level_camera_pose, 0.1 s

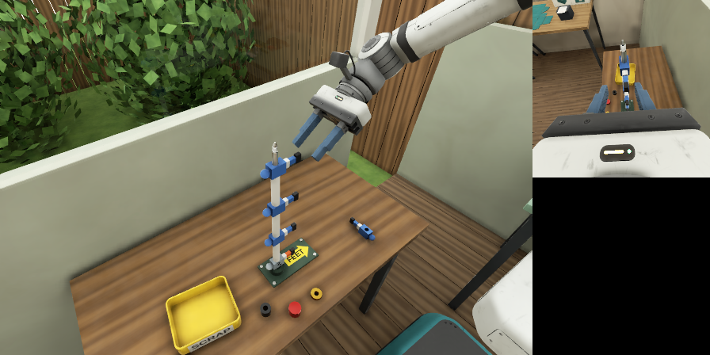R 74 340 454, -65 59 -48, -59 1 81, 48. Camera 751, -2 68 73, 100 3 0
R518585363435559452441501581048

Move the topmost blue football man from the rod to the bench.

R516583364434558452441501581048
